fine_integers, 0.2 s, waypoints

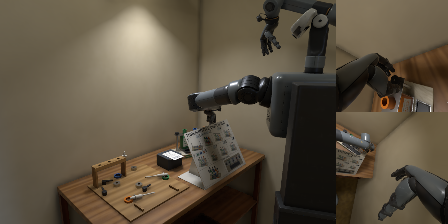R 387 117 690, -7 -39 -92, 89 39 -23, 96, tips 17 -13 122, 29 106 123, 6 107 125, -18 107 121. L 655 438 174, 0 1 -100, -99 13 0, 37, tips 18 -20 123, 26 -74 125, 6 -71 124, -13 -41 60. Base. Camera -967 267 653, 93 29 -23, 29 -96 -1
38728,11680,69043,15547,24864,-5634,9600,1684,-1275,12192,2906,10602,12347,560,10705,12460,-1797,10684,12107,65478,43825,17353,-20678,23537,182,3651,1754,-1953,12323,2599,-7390,12456,560,-7119,12423,-1335,-4144,6027,0,0,0

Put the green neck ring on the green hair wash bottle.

38699,11679,69052,15547,24860,-5629,9600,1682,-1267,12195,2905,10594,12351,560,10697,12462,-1797,10676,12109,65522,43941,18928,-20677,23531,177,4002,1654,-1853,12323,2638,-7547,12450,560,-7470,12424,-1335,-4044,6528,0,0,5
